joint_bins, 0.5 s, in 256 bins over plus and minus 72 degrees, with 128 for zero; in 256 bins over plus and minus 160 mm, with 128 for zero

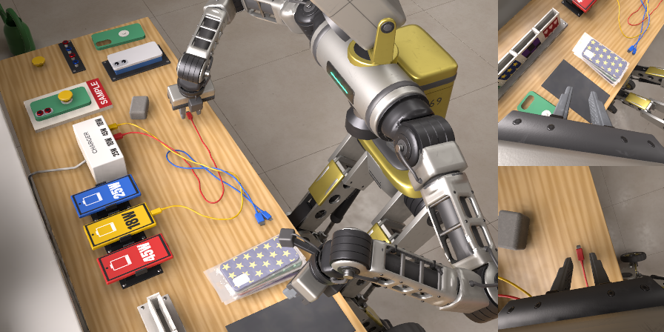R joints 59 70 -73 122 -118 101 142, 348 -352 779, 0 -34 -94, -100 1 0, 32. L joints 7 68 17 119 97 -98 150, 364 332 924, 23 -41 -88, -87 -50 0, 32. Torso joints 309. Base. Camera 676 941 1965, -24 -64 -73, -92 38 -3

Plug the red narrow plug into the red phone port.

126 128 127 126 126 125 127 73 128 128 128 128 128 128 128 73 128 128 128 128
